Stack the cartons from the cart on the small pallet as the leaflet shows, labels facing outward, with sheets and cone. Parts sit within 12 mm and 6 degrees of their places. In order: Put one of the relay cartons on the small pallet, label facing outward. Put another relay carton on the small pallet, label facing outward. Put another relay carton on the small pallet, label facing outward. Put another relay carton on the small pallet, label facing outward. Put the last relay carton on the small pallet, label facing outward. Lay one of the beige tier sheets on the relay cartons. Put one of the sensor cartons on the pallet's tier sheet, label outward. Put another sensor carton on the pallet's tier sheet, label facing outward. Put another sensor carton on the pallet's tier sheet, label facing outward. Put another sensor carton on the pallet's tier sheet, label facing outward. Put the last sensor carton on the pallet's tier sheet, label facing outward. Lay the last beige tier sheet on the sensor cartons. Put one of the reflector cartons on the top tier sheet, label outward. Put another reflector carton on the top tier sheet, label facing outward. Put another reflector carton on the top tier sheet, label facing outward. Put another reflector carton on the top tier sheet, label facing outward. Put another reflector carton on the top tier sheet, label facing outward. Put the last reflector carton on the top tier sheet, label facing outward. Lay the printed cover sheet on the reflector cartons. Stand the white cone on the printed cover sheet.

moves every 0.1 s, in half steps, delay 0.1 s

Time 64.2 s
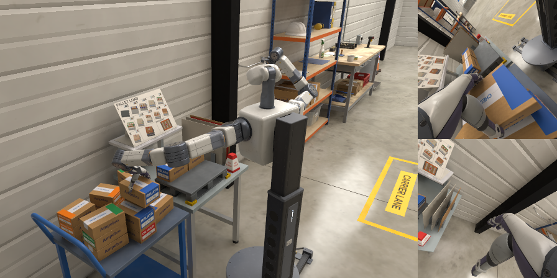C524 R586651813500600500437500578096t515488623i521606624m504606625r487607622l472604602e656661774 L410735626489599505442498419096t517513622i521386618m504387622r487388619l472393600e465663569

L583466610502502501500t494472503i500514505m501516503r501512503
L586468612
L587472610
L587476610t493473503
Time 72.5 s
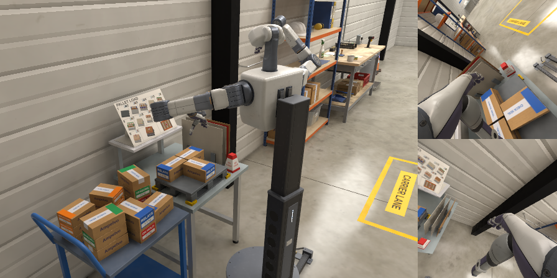C524 R586603813500600500437500578096t515488623i521606624m504606625r487607622l472604602e655614774 L482704728489599506442498418096t515528614i521379614m504378615r488378612l472382591e443638632

hold
hold
hold
R500498500 L500500500
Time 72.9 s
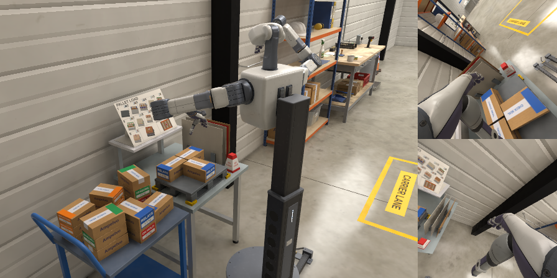C524 R586603814500600500437500578096t515488623i521606624m504606625r487607622l472604602e656612774 L482704728489599506442498419096t515528614i521379614m504378615r488378612l472382591e443636633

B500501499
B499503490
B498507475
B497512457
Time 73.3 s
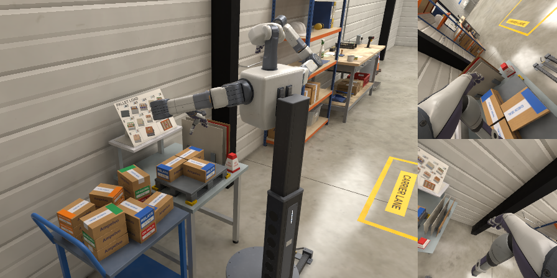C524 R589603813500600500438500579096t515488623i521606624m504606625r487607622l472604602e657612773 L482704729489599506441498420096t515528614i521379614m504378615r488378612l472382591e442636634

B495516443
B493518433
B492519429
B492519429
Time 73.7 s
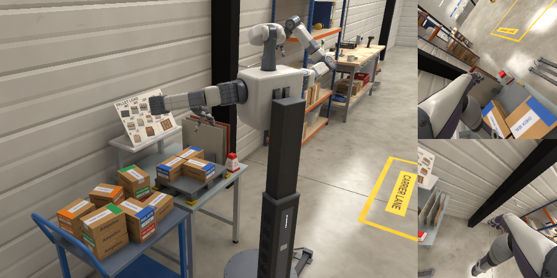C524 R612603803500600500453500588096t515488623i521606624m504606625r487607622l472604602e671612755 L493704739490599507428498431096t515528614i521379614m504378615r488378612l472382591e438636649

B491517434
B492513444
B494510458
B496506475
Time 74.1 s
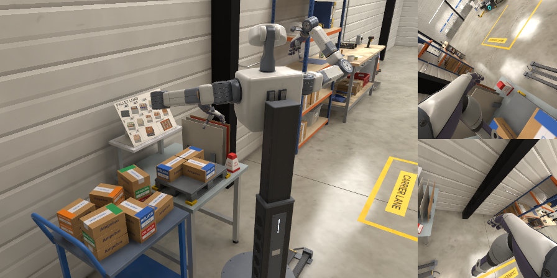C524 R635602788500600500469500595096t515488623i521606624m504606625r487607622l472604602e685612728 L507704746492599509417498445096t515528614i521379614m504378615r488378612l472382591e436636669

hold
hold
hold
hold
